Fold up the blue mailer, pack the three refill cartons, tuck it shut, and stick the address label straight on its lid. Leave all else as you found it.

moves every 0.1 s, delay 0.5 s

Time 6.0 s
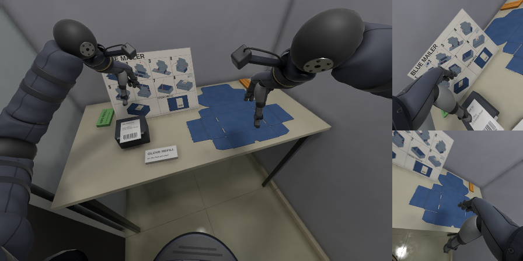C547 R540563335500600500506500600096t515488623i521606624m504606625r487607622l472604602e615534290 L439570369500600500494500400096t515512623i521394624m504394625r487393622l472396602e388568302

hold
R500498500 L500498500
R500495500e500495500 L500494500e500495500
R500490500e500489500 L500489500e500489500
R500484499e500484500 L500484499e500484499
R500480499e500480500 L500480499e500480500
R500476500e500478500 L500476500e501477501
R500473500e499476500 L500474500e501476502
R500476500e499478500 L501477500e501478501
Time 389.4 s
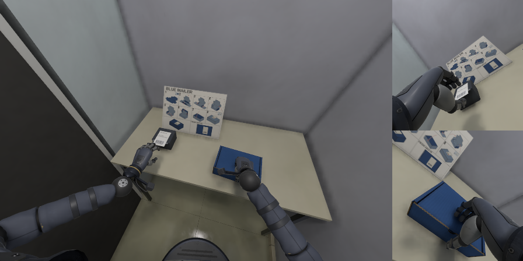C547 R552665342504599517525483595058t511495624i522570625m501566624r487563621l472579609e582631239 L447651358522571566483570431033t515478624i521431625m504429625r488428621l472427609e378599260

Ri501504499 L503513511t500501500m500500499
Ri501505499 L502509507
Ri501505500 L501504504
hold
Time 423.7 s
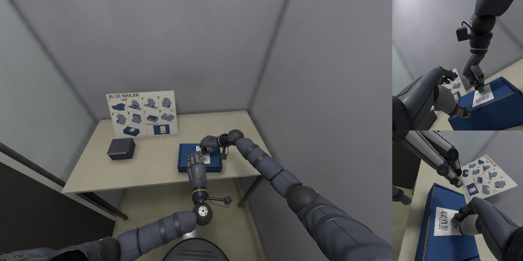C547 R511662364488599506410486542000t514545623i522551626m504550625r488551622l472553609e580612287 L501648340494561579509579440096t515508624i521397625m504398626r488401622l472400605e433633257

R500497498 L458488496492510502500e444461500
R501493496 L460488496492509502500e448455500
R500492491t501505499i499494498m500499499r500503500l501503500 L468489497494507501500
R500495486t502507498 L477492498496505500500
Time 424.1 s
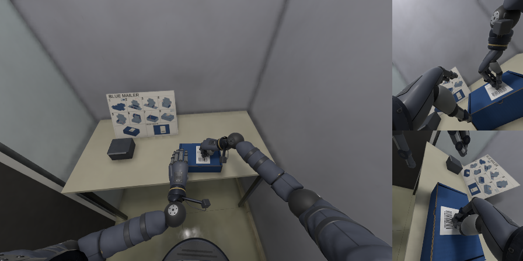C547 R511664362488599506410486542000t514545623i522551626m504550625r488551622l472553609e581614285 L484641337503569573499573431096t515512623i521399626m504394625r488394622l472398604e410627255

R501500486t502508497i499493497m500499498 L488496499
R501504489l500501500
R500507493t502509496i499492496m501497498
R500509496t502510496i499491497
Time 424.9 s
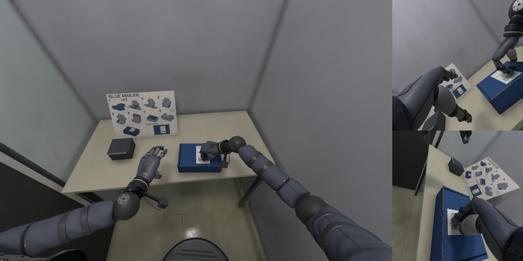C547 R511663355488599506410486542000t514544623i522552626m504550625r488551622l473553609e585615281 L462635334513579561484562423096t515512623i521399626m504394625r488393622l472398603e378602254

R500488499m500497498 L500500500
R500488499t502511496
R500492499
R500497500
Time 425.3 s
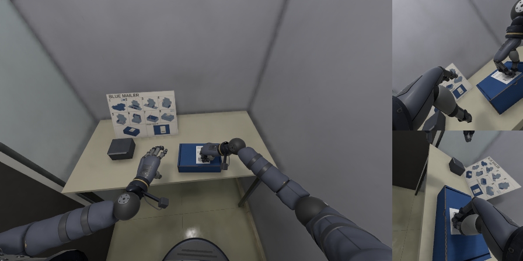C547 R511664355488599506410486542000t514544623i522552626m504549625r488551622l473553609e585616280 L462635334513578561484562423096t515512623i521399626m504394625r488393622l472398603e378602255

hold
hold
Rt502506497i500492497m501498499
Rt501499500i501496499m501500500
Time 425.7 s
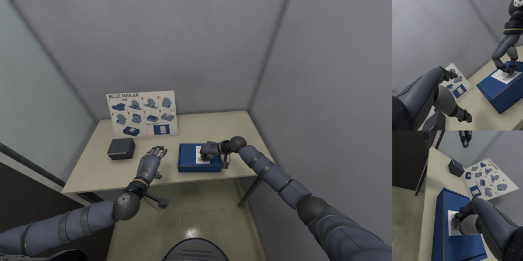C547 R511660354488599506410486542000t514545623i520552626m504549625r488551622l473553609e586615280 L462635334513578561484562423096t515512623i521399626m504394625r488393622l472397603e378602254

Ri501497499m500500501 L500500499
Rm499500500
Rt500500499
Rm500499499
hold
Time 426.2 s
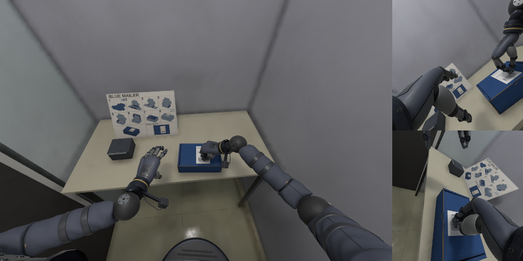C547 R511660354488599506410486542000t514545623i521552626m504550625r488551622l473553609e587615280 L462635334513579561484562423096t515512623i521399626m504394625r488393622l472397603e378602254

hold
hold
hold
hold
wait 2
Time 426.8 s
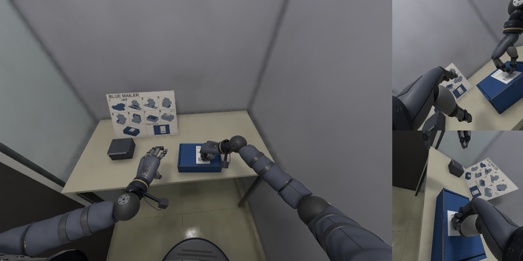C547 R511660354488599506410486542000t514543623i522551626m504549625r488551622l473553609e587615280 L462635334513578561484562423096t515512623i521398626m504394625r488393622l472397603e378602254

hold
hold
Rt501502500
hold
hold
hold
hold
hold
hold
hold
hold
hold
hold
hold
hold
hold
hold
hold
hold
hold
hold
Rt500501500
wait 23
R495501501
R488503501
R484505502
R484506502
R489508502
R496510501
R500508501
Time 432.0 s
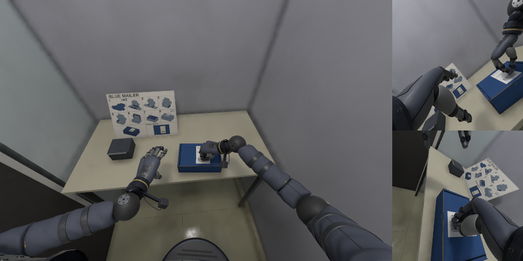C547 R510660354488599506410486542000t514543623i522551626m504549625r488551622l473553609e586615280 L462635334513578561484562423096t515512623i521398625m504394625r488393622l472397603e378602254

R500502501
R500496503t501506498i499495498m500498499
R500491507
R500492514t501501500i499498500m501500500
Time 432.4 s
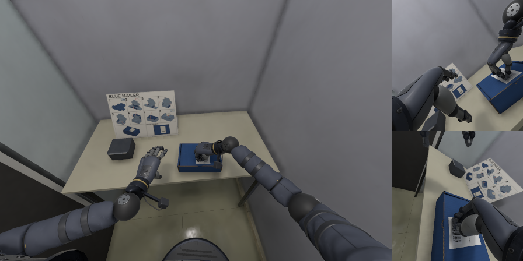C547 R504663355488599506410487541000t514543623i522551626m504549625r488551622l473553609e581616282 L462635334513578561484562423096t515512623i521397625m504394625r488393622l472397603e378602254

R500497518m501500500
R500501516
R500505512t500501499i500497499
R500508507
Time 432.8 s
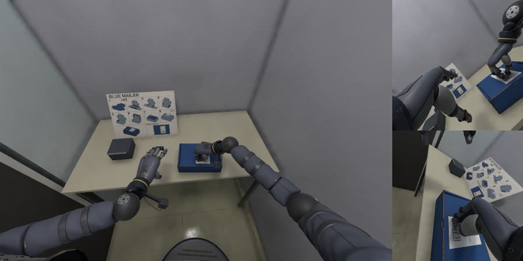C547 R504663356488599506410487541000t514543623i522551625m504549625r488551622l473553609e580616282 L462635334513578561484562423096t515512623i521397625m504394625r488393622l472397603e378602254

R500508503
R500502501
R500498502t500504499i500498499m500499500
R500494508t500503499
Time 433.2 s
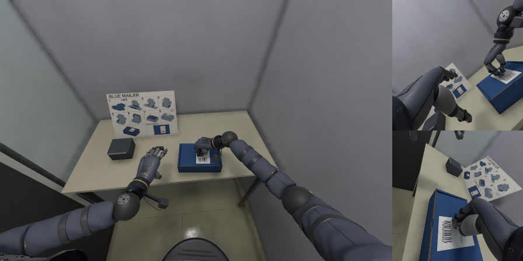C547 R504662363488599505410486541000t514542623i521552626m504550625r488551622l473553609e577614287 L462635334513578561484562423096t515512623i521397625m504394625r488393622l472397603e378602254

R500492513t500502500i500500499
R500495517t501502499
R500499518i500501500
R500504513
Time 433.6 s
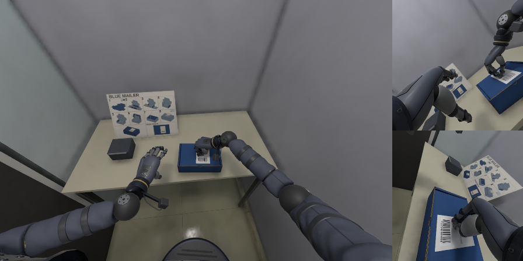C547 R504664365488599506410486542000t514542623i522550626m504550625r488551622l473553609e575613288 L462635334513578561484562423096t515512623i521397625m504394625r488393622l472397603e378602254

R500509507t500502499
R500508503
R501504501m500498499r500496500l500498500
R502499502500501500500t501505498i500499499m500497499l500496500
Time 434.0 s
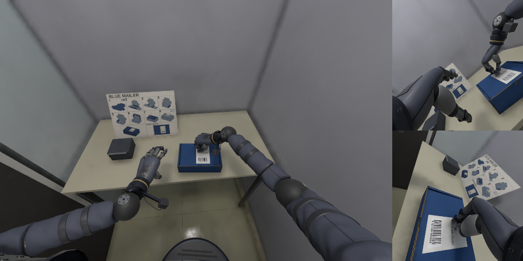C547 R504662371488599506410486541000t514541623i522549625m504549625r488551622l473553609e573611292 L462635334513578561484562423096t515512623i521397625m504394625r488393622l472397603e378602254

R503492503
R507484502500503500500t501507498m500500499r500503500l500502500
R511480500500504500500t501508498i499498499l500503500e518496499
R512481499500504500500t502510498m500500499r500503500
